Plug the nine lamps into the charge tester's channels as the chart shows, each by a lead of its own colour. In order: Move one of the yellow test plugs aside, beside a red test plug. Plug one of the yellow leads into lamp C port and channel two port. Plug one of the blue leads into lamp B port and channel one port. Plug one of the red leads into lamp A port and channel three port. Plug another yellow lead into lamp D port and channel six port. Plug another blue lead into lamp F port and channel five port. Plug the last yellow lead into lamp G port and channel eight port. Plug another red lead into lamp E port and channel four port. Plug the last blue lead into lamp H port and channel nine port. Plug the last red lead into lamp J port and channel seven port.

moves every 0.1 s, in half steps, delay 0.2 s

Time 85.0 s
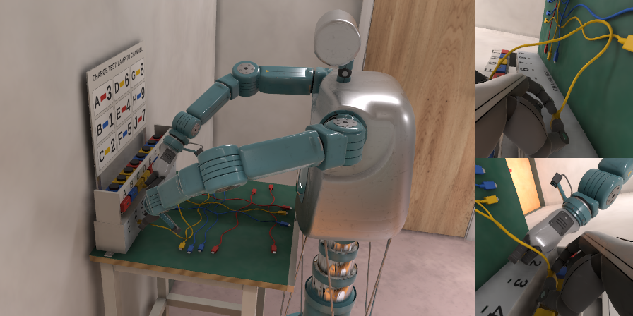C526 R436680559443582506490501400004t519533607i519559608m506545562e507614630 L434704546444581515480504402004t519467606i520441607m507455562e491620475

R485504505 L487502505
L486502501
R485504505 L486502499
L484502501
R487502505 L484502503
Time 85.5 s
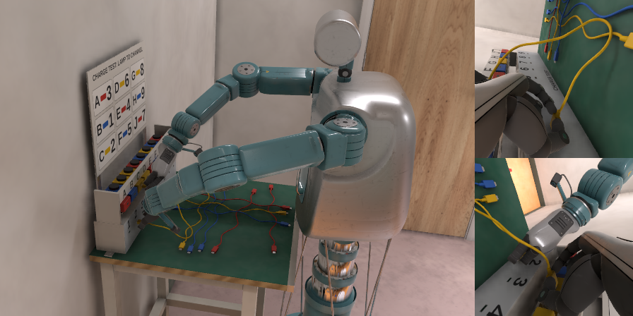C526 R435680559443582506490501400004t519533606i519559608m506545562e507615629 L433704546444581515480504402004t519467606i520441607m507455562e491620476

R486502503 L482502501
R484502503 L482502499
R485502505
R487502506 L484500501
R487502506
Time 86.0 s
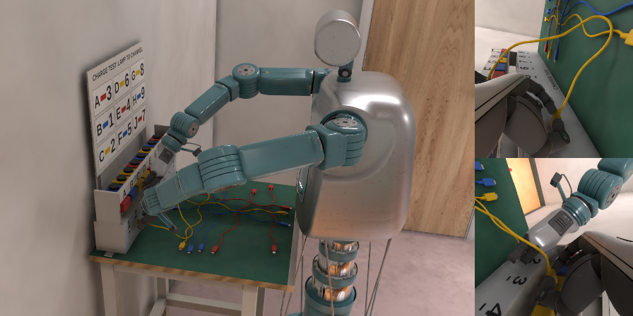C526 R434680559443582506490501400004t520533606i519559608m506545562e507615629 L432704546444581515479504402004t520467606i520441607m507455562e490620476

R486502503 L484502501
R485502505
R485502507
hold
R487504505
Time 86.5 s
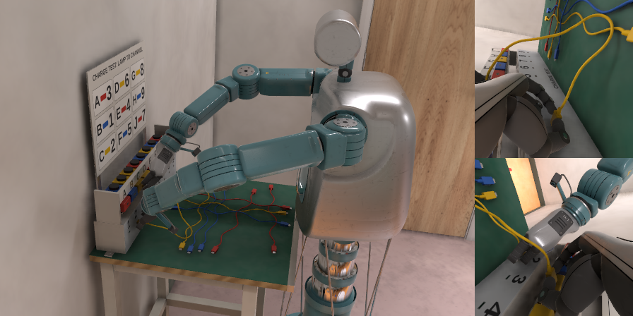C526 R434680559443582506490501400004t520533606i519559608m506545562e507616629 L432704546444581515479504402004t520467606i520441607m507455562e490620477

R487504505
hold
hold
R489502504
hold
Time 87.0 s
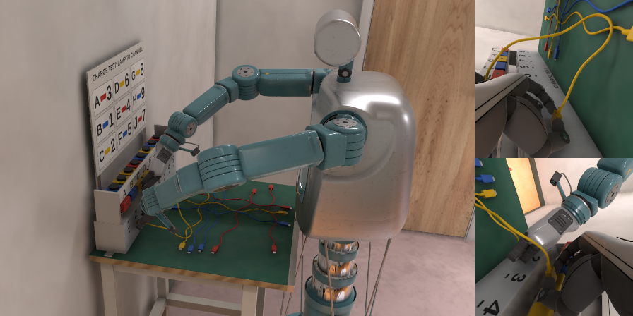C526 R433680559443582506490501400004t520533606i519559608m506545562e507617629 L431704546444581515479504402004t520467606i520441607m507455562e490620477

hold
R492502503t499510495i502490495 L492500499t499490495i500509495
R494502503t500501500i500499500 L494500501t500499500i500501500
R496502503t500499500i500501500 L496502501t500501500i500499500
R500502500t500498500i499502500 L498500498t500502500i500498500
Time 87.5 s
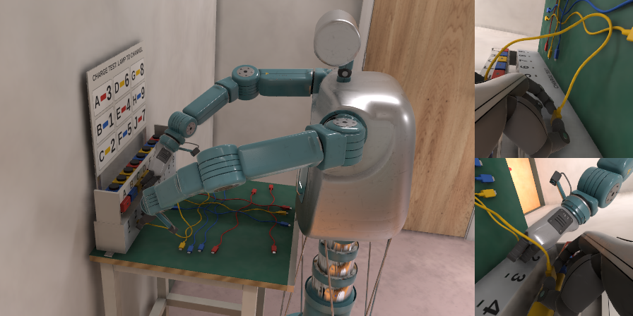C526 R433680559443582506490501400004t520533606i520558608m506545562e507616629 L432704547444581515479504402004t520467606i519441607m507455562e490620477

R506502499t500497500i500502500 L504502497t500503501i501498500
R514500497t500497500i500503500 L512500498t500504501i501497500
R520498496t500497500e498476500 L516500497t500503500
R520500496t499499500i499503500m500499504 L516500497t499501499i499497500m500501504
Rt498500500m500498507 Lt498500499i498498500m500502507
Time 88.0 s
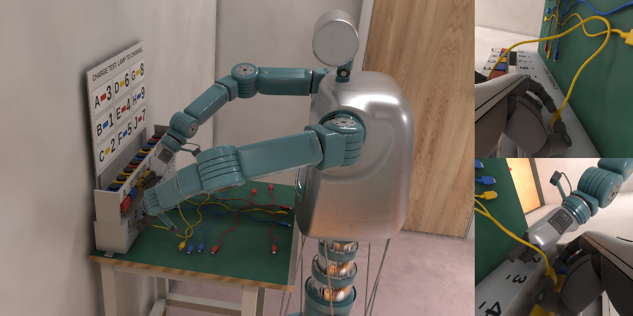C526 R435680559443582506490501401009t520529606i519562608m506545562e507613630 L433704546444581515480504402010t520471607i520438607m507455562e491620475

R504502501m500499508 L504500499m500501508
Rm500499507 Lm500501507
Rm500500505 Li499500500m500500505
Rm500500504
R502502500 L500502500m500500502
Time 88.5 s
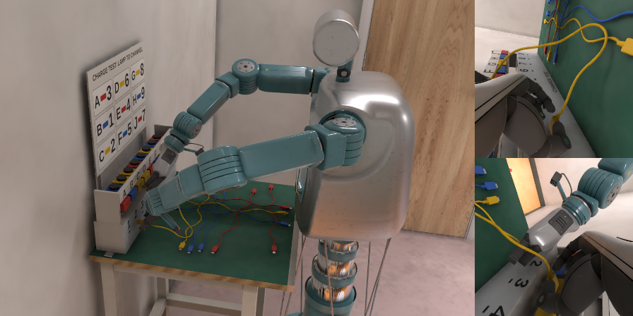C526 R437680559443582506490501400009t518529606i518564608m506543572e507612630 L435704546444581515480504402010t518471606i518436607m507457572e491619474

R506504499e501504504 L502504498498502500500
R506504499498502502500e501506508 L504506497496504501500
R506504499e502510510 L504506497494504501500
R506504499498502502500 L504504499
hold
